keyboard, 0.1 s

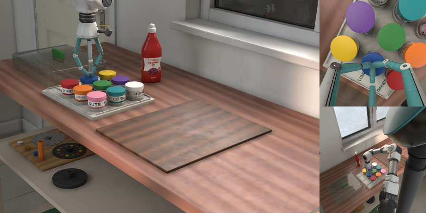R -249 596 1792, 0 100 0, -73 0 -69, 0, tips 0 -7 195, 5 1 195, -4 1 195. Base. Camera 1603, 1 37 93, 100 -2 0

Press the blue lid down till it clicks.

> d16 r4 w14 z7 thumb 0 -20 7 index 23 13 10 middle -22 13 10
